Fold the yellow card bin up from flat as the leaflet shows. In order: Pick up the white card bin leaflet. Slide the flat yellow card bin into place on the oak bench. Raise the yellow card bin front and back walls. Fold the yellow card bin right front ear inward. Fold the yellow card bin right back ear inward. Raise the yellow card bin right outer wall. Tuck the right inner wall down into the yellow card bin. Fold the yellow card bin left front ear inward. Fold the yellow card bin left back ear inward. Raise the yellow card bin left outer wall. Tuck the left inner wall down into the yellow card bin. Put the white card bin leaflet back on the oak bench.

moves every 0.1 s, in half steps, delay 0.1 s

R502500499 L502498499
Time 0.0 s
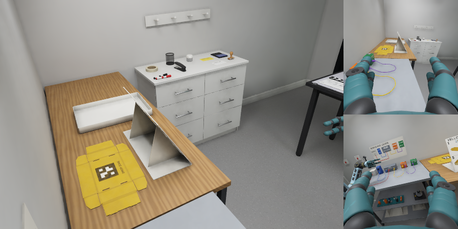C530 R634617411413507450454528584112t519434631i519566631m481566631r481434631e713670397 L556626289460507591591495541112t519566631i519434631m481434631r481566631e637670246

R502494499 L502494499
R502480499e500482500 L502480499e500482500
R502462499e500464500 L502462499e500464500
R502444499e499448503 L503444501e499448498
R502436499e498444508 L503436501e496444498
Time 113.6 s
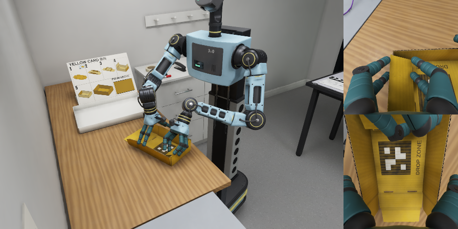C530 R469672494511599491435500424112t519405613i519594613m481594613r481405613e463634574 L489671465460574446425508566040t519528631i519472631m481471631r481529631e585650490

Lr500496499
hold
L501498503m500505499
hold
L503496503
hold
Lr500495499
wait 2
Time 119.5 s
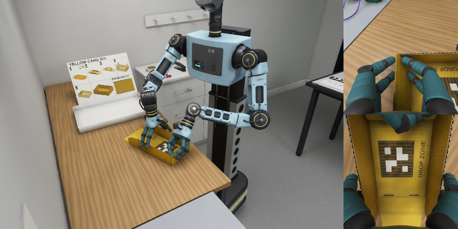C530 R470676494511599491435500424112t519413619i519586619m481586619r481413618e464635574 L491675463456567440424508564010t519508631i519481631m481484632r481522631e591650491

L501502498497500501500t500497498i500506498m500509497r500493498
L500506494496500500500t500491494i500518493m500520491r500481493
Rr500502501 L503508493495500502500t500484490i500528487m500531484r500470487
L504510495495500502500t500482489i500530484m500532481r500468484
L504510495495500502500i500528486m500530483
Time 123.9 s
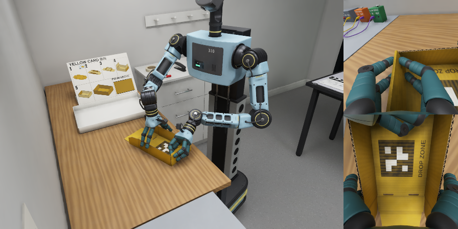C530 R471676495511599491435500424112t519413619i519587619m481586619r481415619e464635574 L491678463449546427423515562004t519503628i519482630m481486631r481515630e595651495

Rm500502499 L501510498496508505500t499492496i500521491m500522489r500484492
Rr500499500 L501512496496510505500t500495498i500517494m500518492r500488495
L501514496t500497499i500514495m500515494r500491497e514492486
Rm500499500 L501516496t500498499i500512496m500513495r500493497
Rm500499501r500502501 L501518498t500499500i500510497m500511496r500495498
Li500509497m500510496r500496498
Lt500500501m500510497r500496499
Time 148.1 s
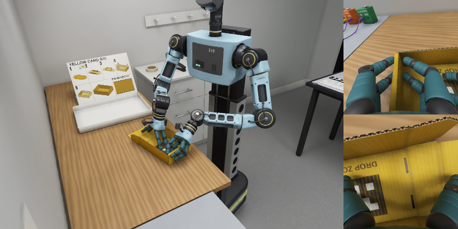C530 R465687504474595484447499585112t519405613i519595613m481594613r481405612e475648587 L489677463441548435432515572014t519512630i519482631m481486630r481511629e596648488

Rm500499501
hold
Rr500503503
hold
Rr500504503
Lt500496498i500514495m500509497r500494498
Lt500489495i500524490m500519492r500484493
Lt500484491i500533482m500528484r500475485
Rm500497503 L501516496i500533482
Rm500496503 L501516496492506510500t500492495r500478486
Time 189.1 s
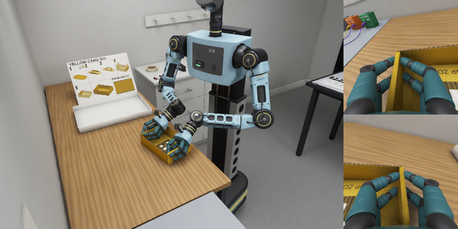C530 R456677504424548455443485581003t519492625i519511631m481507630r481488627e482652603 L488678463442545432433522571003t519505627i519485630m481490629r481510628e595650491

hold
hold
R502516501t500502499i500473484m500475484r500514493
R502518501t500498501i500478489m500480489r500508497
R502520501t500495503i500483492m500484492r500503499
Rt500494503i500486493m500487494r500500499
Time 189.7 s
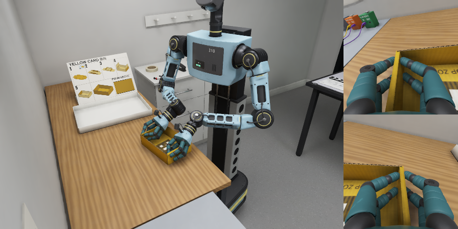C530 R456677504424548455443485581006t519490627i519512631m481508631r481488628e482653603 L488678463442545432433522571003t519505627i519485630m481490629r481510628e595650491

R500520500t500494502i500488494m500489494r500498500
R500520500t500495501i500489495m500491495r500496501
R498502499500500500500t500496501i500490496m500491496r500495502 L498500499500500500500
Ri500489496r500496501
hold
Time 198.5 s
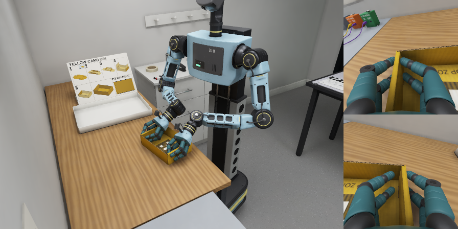C530 R457678503426548453440484579017t519483629i519516632m481511631r481483629e482653603 L489678463443545431432521570005t518505627i519485630m481490629r481510628e595650492

Rt500512494r500519490 L495482496504508500500t500505501i500496500m500496500r500505500
Rt500505498i500467480r500516492 L497468492512512503500t500517503i500488500m500486501r500516502
Rm500471481 L503448493522514500500t500519504i500485500m500482501r500516503
Ri500470481r500518491 L512436496532514495500t500516503i500486499m500481500e519470452
Rt500505498i500471482m500473482 L523428501537510489500t500513502i500496500m500492500e511468449
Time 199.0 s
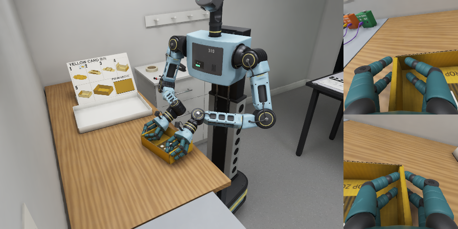C530 R457677502425547453441483579003t519491626i519510631m481507630r481487627e482653603 L489673463439550439437515576035t518522630i519471631m481474631r481525630e598647487

Ri500473484m500474483 L532430502539504483500t500507501i500501500m500499500r500503501e506468453
Rt500507497 L541434499541502482500t500502500e506470457
L548438493541500484500
L550448487538502485500i500501500r500501500
L545456483532502489500i500501500
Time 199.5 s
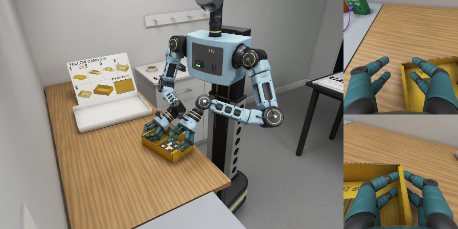C530 R457677502425545451439483578003t519490626i519510631m481507630r481487627e482653604 L496659462444571458440500580044t518530631i519469631m481470631r481529631e601641478

L538466485527502491500
L528476489522500494500
L517484494
hold
hold
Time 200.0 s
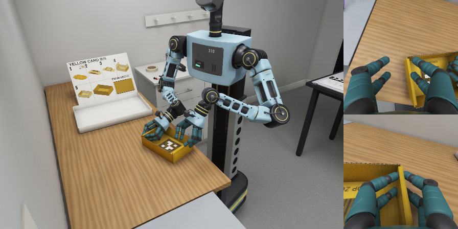C530 R457677502425545451439483577003t519490626i519510631m481507630r481487627e482653604 L503654460447580471440490579043t518530631i519470631m481470631r481530631e603637475

hold
hold
R486484499499500502500 L522496504506500500500
R468466494499504502500 L548492508515500500500
R433458485499508502500e472488478 L579486512524500499500
R407466479499512502500i500475485e466484465 L599482515529500498500
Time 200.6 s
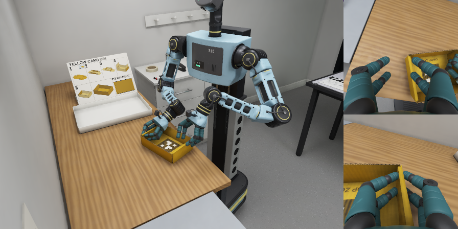C530 R455676502425545452439483578003t519490626i519509631m481507630r481487627e481652604 L506653460448581473440487579043t518530631i519470631m481470631r481530631e606636475

R385476474499516502500e463482458 L611482518533500498500
R378482472498518499500e467480453 L613480518536500497500
R374486470498518499500e469478447 L613480518536502497500
R374490470498518499500e471474443 L613480518536502497500
R374498470500518500500e471472437 L615482519536502497500
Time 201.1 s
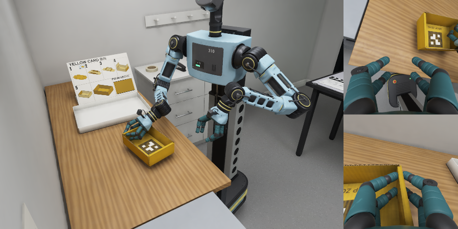C530 R430670496419544461450483585003t519489626i519509630m481507630r481487627e473648593 L530649463448586495440468573043t518530631i519470631m481470631r481530631e631626483

R374506470500518500500t500509496i500476486m500475484e472468433 L615482519534500496500
R376510471498518499500e475462426 L605484517532500495500
R376514471498518499500e477454420 L591486514527500496500
R381524470499518497500 L573490511523500496500
R391532472499516497500 L555492508519500497500
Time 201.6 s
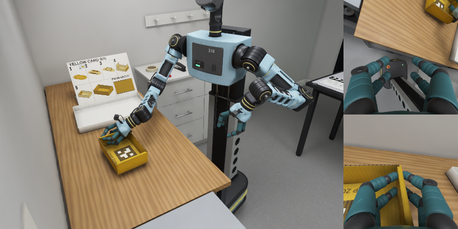C530 R406672490415544471461483590003t519489626i519509630m481507630r481487627e468642581 L550646466449585513440454565043t518530631i519470631m481470631r481530631e637629497

R427532482 L534494507
R464524492
R491516501
R499510504500500500500 L500500504
hold
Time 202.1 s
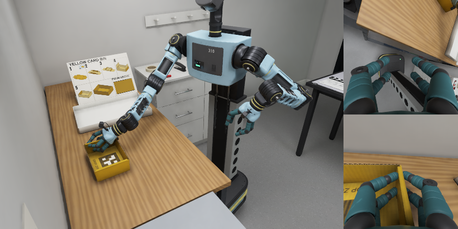C530 R391677487414545477467484593003t519489626i519509631m481506630r481487627e467633567 L558645467451585520439450561043t518530631i519470631m481470631r481530631e638630501

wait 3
Rt500510496i500477486r500520490
hold
L497498503
hold
hold
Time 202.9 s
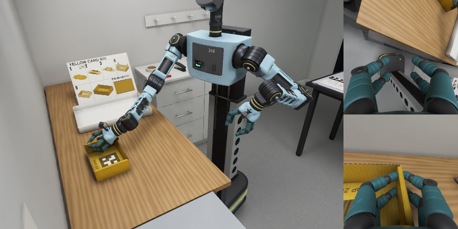C530 R391677487414545477467484593003t519489626i519509631m481506630r481487627e467633567 L558645467451585520439450561043t518530631i519470631m481470631r481530631e638629501

hold
R501504503499498502500t500507497i500482490m500481489r500515493
R502502501497496503500t500503499i500494497m500493497r500505498
R502498501t500499500i500501500m500501500r500499500
R501492503498498499500t500497501i500503500m500503500r500497501
R503464508501500487500t500495501i500504500m500504500r500495501
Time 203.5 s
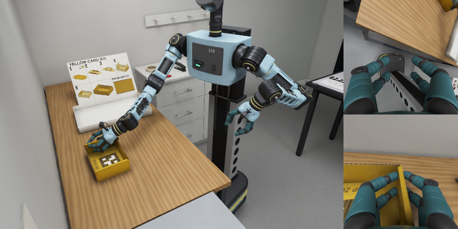C530 R391677486414545475465484592007t519489626i519511631m481508631r481486627e467633568 L557645467451585520439450561043t518530631i519470631m481470631r481530631e638629501

R508432512501500475500t500478504i500524499m500527500r500479503
R517408517502498462500t500478504i500524500m500529500r500475503
R525404529502498458500t500485503i500518500m500521500r500484503e471496531
R526414560500496466500t500495501m500508500r500495501
R523426590501496477500t500499501m500501500
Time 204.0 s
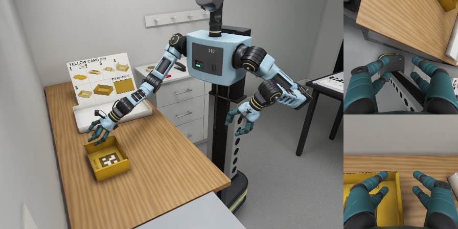C530 R395662491427563475462493592051t519467631i519534631m481535631r481464631e462635576 L557645467451585520439450561043t518530631i519470631m481470631r481530631e638630501

R519436617500496485500t500499500r500501500
R514440628499498487500t500499500
R514440630498500489500
R512440629498500489500e487506600
R510440628500500489500e487498598
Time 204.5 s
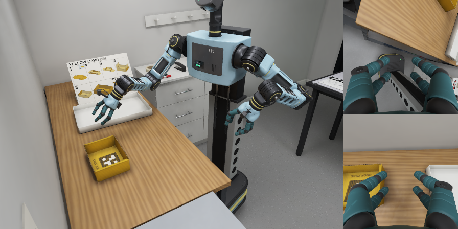C530 R399650513434569472459498591053t519465631i519535631m481535631r481465631e460639593 L557645467451585520439450561043t518530631i519470631m481470631r481530631e638630501

R507442630500498489500e490492597
R505444631500498489500e495488595
R503444630500500489500
R498444630500500489500
R494444631499500491500
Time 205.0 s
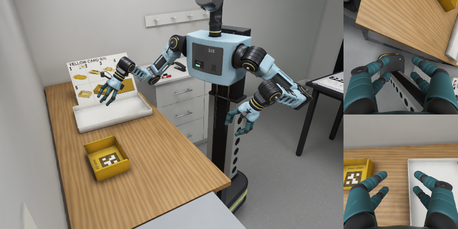C530 R400637542440574469457503590053t519465631i519535631m481535631r481465631e459638618 L557645467451585520439450561043t518530631i519470631m481470631r481530631e638630501

R489446631499500491500
R487446632499500491500
R482448633501500492500
R481450632501500492500
R477450631500500494500
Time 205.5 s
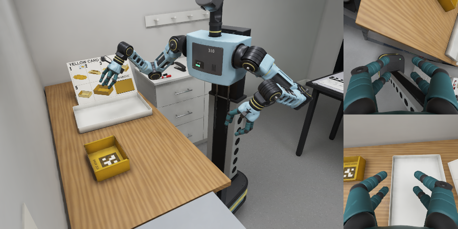C530 R398626569445577467456506590053t519465631i519535631m481535631r481465631e463636631 L557645467451585520439450561043t518530631i519470631m481470631r481530631e638629500

R476452632500500494500e506476545
R474452632500500494500e505458564
R474452634500500494500e504448572
R474450632500500494500e505444569
R474450632498500493500e505444560
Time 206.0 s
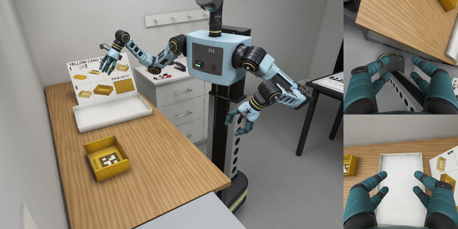C530 R393616597448579466456509589053t519465631i519535631m481535631r481465631e465628643 L557645468451585520439450561043t518530631i519470631m481470631r481530631e638630500

R475450630498500493500e503444553
R475450630498500493500e504440551
R475450630500500494500e496444537
R474454632500500494500e494442532
R472460633500500494500e490440526
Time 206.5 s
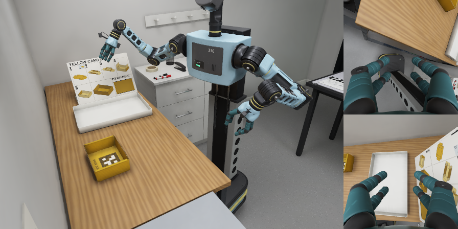C530 R388606624453581464455513588053t519465631i519535631m481535631r481465631e465617652 L557645468451585520439450561043t518530631i519470631m481470631r481530631e638629501

R467468633500502494500e486440520
R463478632500502494500e480440512
R461490633500502494500e477440504
R456510629500500494500e474434501
R452528623500500494500
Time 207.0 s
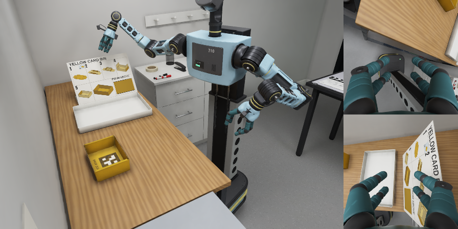C530 R380602652457582462455517588053t519465631i519535631m481535631r481465631e461603655 L557645468451585520439450561043t518530631i519470631m481470631r481530631e638630500

R452544606502502494500
R457548588502502494500
R466546566 L503500499
R477536549
R488522530
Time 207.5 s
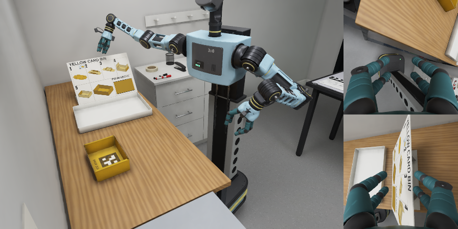C530 R372611669461584461455519587053t519465631i519535631m481535631r481465631e455587651 L557645468451585520439450561043t518530631i519470631m481470631r481530631e638630501

hold
hold
hold
hold
hold
R496512494503500499500t500502500i500496500m500496500r500503500
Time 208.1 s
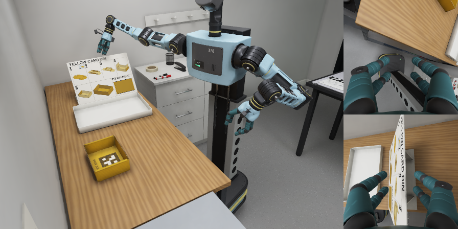C530 R371612671460584463456518588053t519465631i519535631m481535631r481465631e454585651 L557644468451585520439450561043t518530631i519470631m481470631r481530631e638630500

R488526487506502500500t500508499i500488498m500488498r500512498
R481546477508502501500t500503500i500495500m500495500r500505500
R476556473510502502500t500509499i500487498m500487498r500513498
R476558473t500498501i500504501m500504501r500496501
R477554476
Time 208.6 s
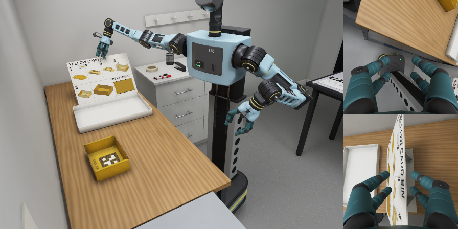C530 R367620668460586468457513589036t519473630i519525630m481525630r481475630e455591651 L557644468451585520439450561043t518530631i519470631m481470631r481530631e638629500

R484542481r500493501
R488530487
R494516493
hold
hold
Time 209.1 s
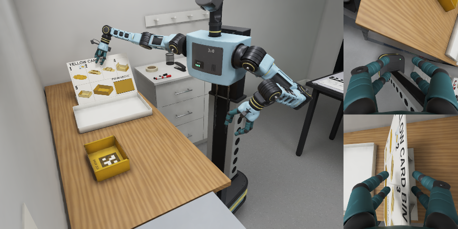C530 R364628665460586468457513589046t519469631i519531631m481531631r481469631e454592651 L557645468451585520439450561043t518530631i519470631m481470631r481530631e638630500

hold
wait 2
Rt500505500i500494500m500495500r500505500
hold
Rt500506500m500495500r500505500
Rt500506500i500494500m500494500r500505500
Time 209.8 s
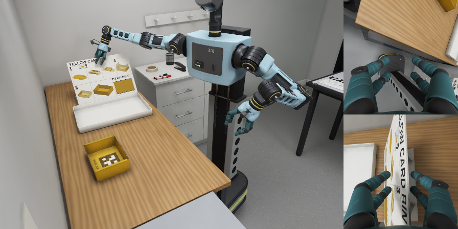C530 R363628665460586468457513589037t519473631i519526632m481527631r481473631e454592651 L557645468451585520439450561043t518530631i519470631m481470631r481530631e638630500

Rt500506500i500494500m500494500r500505500
Rt500506500i500494500m500494500r500505500
Rt500506500i500494500m500494500r500505500
Rt500506500i500494500m500494500r500505500
Rt500506500i500494500m500494500r500505500
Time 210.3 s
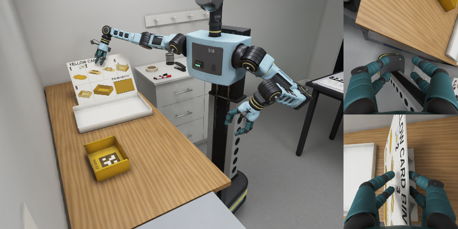C530 R363628665460586468457513589019t519483631i519518632m481519631r481480631e454592651 L557645468451585520439450561043t518530631i519470631m481470631r481530631e638630500

Rt500506499i500494499m500494499r500505500
Rt500506499i500494499m500494499r500505500
Rt500506500i500494500m500494500r500505500
Rr500505500
Rt500504500i500495500m500496500r500500501
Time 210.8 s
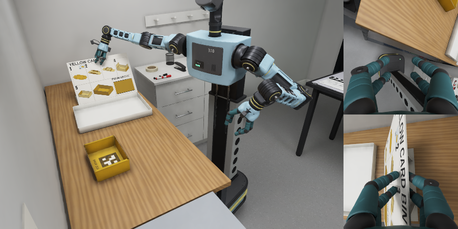C530 R363628665460586468457513589004t519491631i519511631m481511631r481485631e454592651 L557645468451585520439450561043t518530631i519470631m481470631r481530631e638630500

Rt500505500i500500499m500495500r500499500
Rt500504500i500500499m500495500
Rt500501500i500498499m500497500r500503499
Rt500508496i500484494m500489495r500515495
Rt500515491i500473486m500479487r500526487
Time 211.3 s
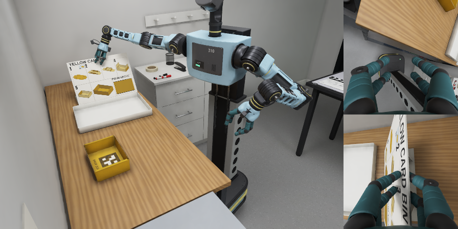C530 R364627665460586468457513589002t519494632i519512631m481506631r481486631e454592651 L557645468451585520439450561043t518530631i519470631m481470631r481530631e638630500

Rt500521486i500466478m500473480r500532480
Rt500519488m500474481r500531481
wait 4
R503494499
hold
R503496499502500501500
hold
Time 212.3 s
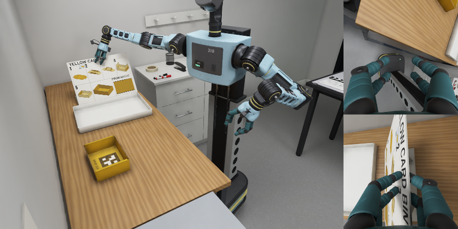C530 R363627665460586468457513589000t519496630i519509631m481503630r481490630e454592651 L557644468451585520439450561043t518530631i519470631m481470631r481530631e638630500

hold
hold
R511488478509498504500
R522472461518498509500
R535448438528500515500e555582534
R542430426534500518500t499517490i500466478r500529483e551562529
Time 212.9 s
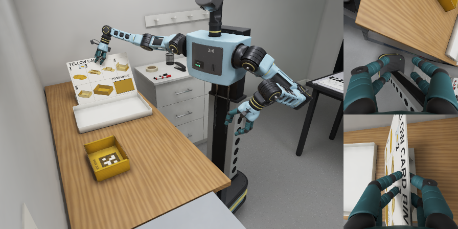C530 R365625661458587473456507590000t519496630i519509631m481504630r481490630e459600654 L557644468451585520439450561043t518530631i519470631m481470631r481530631e638630500

R541418411530496516500e533530519
R537418401523492513500
R529424393512486507500
R523436393506482502500t500519489i500469479m500475482r500527483
R514456420500484500500
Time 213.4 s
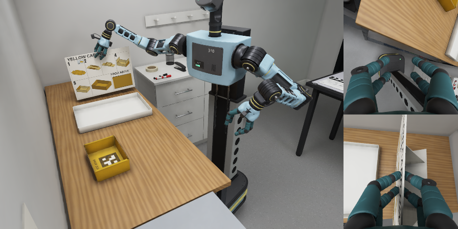C530 R371612644450586487454487588000t519495630i519508631m481503629r481490630e463604656 L557645468451585520439450561043t518530631i519470631m481470631r481530631e638630500

hold
hold
R505494498500498500500
hold
hold
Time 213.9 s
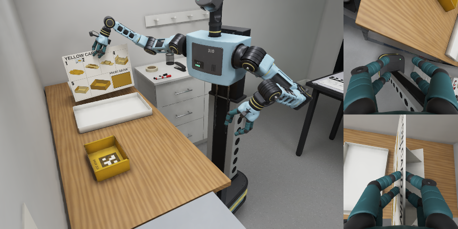C530 R372607634451586484448487584000t519495630i519508631m481503629r481490630e461602655 L557644468451585520439450561043t518530631i519470631m481470631r481530631e638630500

R504490474500494500500
R505484448500490500500
R508476415500482500500
R509472394500478500500
R512468380500474500500
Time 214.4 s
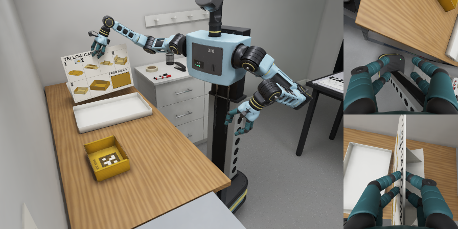C530 R372605628452586481444487582000t519495630i519508631m481503629r481490630e460600655 L557644468451585520439450561043t518530631i519470631m481470631r481530631e638630500

R514468377500474500500
R520468377499474502500
R527470377499472502500
R535474378499472502500
R540476380500472500500
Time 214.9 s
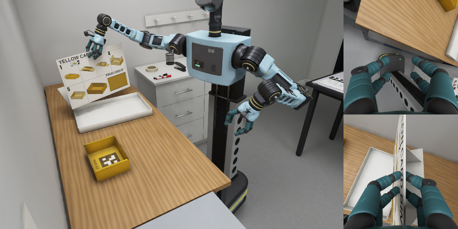C530 R375599602456586474430486570000t519495630i519508631m481503629r481490630e455591651 L557645468451585520439450561043t518530631i519470631m481470631r481530631e638630500

R546476383498472499500
R552476385498472499500
R555476386498470499500
R560480386498470499500
R565484390498470499500
